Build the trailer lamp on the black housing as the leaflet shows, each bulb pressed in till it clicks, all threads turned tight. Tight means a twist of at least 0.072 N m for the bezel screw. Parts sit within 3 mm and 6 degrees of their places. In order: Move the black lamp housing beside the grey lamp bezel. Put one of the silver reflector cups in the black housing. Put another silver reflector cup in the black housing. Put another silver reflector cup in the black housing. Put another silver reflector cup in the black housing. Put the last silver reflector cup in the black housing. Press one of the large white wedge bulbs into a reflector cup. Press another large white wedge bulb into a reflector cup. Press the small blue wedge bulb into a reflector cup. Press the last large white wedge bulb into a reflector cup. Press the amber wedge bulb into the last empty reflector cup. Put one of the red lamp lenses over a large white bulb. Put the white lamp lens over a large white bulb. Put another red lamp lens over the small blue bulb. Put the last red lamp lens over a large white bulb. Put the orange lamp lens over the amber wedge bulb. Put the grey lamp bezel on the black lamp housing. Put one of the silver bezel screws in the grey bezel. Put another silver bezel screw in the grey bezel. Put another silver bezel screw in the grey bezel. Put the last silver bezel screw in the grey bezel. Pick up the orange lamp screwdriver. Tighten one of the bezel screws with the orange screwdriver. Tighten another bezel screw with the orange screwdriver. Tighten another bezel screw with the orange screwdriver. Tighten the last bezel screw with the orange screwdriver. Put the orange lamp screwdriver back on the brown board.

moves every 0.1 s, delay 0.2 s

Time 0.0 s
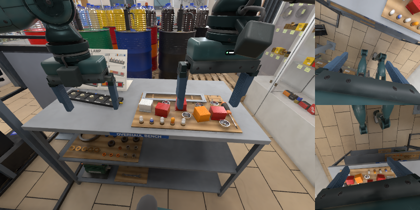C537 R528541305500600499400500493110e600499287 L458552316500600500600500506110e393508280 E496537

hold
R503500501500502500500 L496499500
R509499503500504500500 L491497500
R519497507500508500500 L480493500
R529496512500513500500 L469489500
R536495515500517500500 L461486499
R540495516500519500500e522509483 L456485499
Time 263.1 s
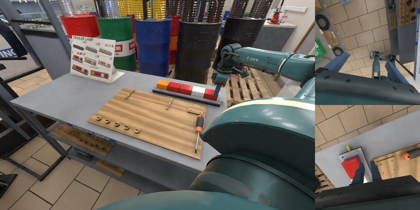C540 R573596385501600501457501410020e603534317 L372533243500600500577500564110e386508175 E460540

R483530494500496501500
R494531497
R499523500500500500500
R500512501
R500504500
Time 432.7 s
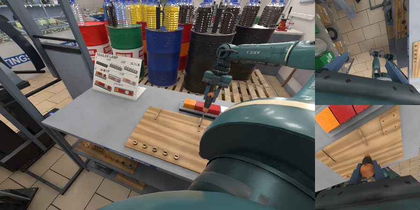C540 R566594364483595474585500447031e604518310 L372533243500600500577500564110e386507175 E460540

R529509450491493504500
R529509451491493504500
R528509451491493504500
R528510452491493503500e503493484
R526512455492493503500e503496487
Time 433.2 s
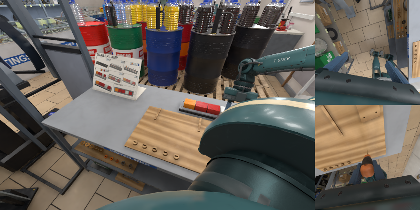C540 R581599337480588458591501458031e607509298 L372533243500600500577500564110e386508175 E460540

R520516466493495502500e502501495
R513519478495497501500
R507516489
R503509497500499500500
R500504500
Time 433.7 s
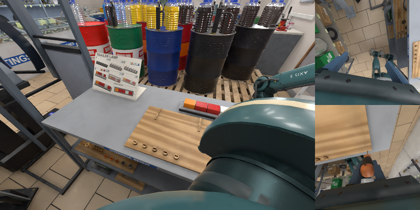C540 R591607319480582446594500466031e608509296 L372533243500600500577500564110e386507175 E460540

hold
R500500500
hold
R500500500499500500507
R500501501
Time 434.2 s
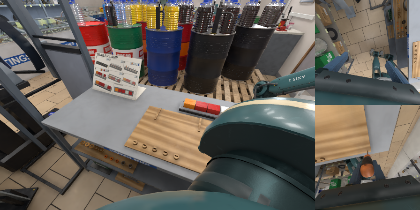C540 R592609318481582446594500467031e608510296 L372533243500600500577500564110e386507175 E460540

R501503502500500500500
R502507506
R503512510501500500500
R505517515502500499500
R506521518503500499500
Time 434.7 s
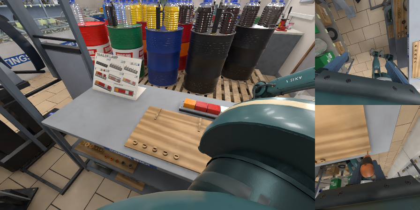C540 R593612322480582446594500467032e608512299 L372533243500600500577500564110e386507175 E460540

R507522518
R506523517503500499500
R505525516
R505526514503499499500
R504527512503499499500
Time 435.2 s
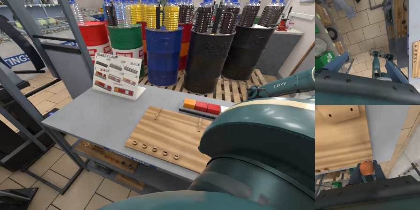C540 R596625331481584449594500466032e607522308 L372533243500600500577500564110e386508175 E460540

R504527510503500499500
R503526508
R502524506503500499500
R502519504
R501514502502500499500
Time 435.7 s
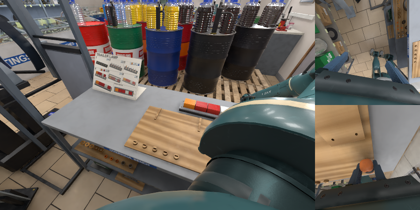C540 R598638335482586451594501467032e604532315 L372533243500600500577500564110e386507175 E460540

R501509501502500499500
R500505501
hold
hold
hold
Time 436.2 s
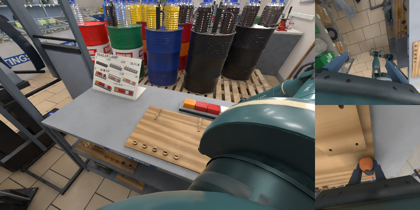C540 R598641336483586452594500467031e604534316 L372533243500600500577500564110e386507175 E460540

R500501500501500500517
hold
hold
hold
hold
hold
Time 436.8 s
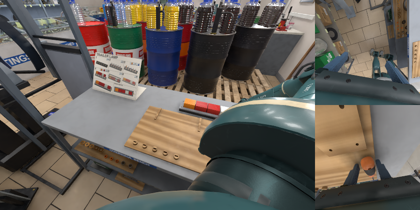C540 R598641336483587453594500467048e604534316 L372533243500600500577500564110e386507175 E460540

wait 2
R501496502
R502491505
R503484509
R503477510501500499500
R501472508504500498500
R499468504508500497532e510473476
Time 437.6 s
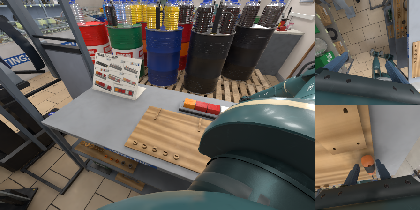C540 R599635339484587454594500467048e604531314 L372533243500600500577500564110e386507175 E460540

R496465499513500496500
R493463495516500495500
R492462492516500494500
R491462493517500494500
R491463493516500495500
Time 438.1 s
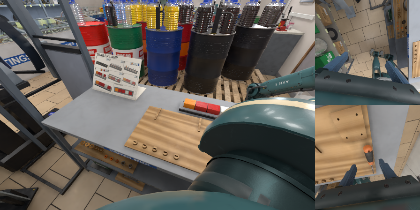C540 R597618338490596473594500467074e608511297 L372533243500600500577500564110e386508175 E460540

R492466493515500495500e493469461
R495475495511500496500
R497484498507500498500
R498493499
hold
